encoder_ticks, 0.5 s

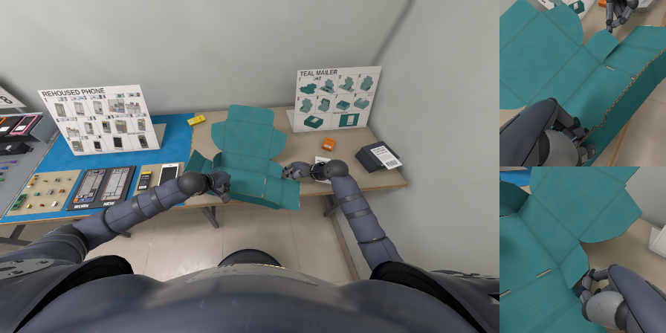R joints 4 24 -14 104 41 -68 6, 462 -167 863, -18 29 -94, 95 31 -8, 0, tips 32 78 94, 28 107 124, 5 40 64, -10 37 59, -22 38 55. L joints 21 42 -56 120 23 -65 37, 401 109 878, -8 0 -100, -88 46 7, 0, tips 18 -38 124, 22 -51 126, 4 -47 123, -11 -43 120, -28 -49 109. Torso joints 811. Base. Head 1 57. Camera 116 1 1509, 54 1 -84, 2 -100 0
2090,2326,1892,3230,2518,1278,2114,0,32,78,94,28,107,124,5,40,64,-10,37,59,-22,38,55,2282,2528,1408,3411,2309,1307,2469,0,18,-38,124,22,-51,126,4,-47,123,-11,-43,120,-28,-49,109,811,0,0,2048,2060,2700

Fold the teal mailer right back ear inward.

2114,2292,1793,3335,2355,1189,2157,0,32,78,94,30,111,118,5,40,64,-10,37,59,-22,37,55,2279,2523,1402,3391,2305,1317,2464,0,19,-70,108,19,-31,116,5,-43,121,-12,-43,120,-28,-49,109,810,0,0,2048,2058,2699
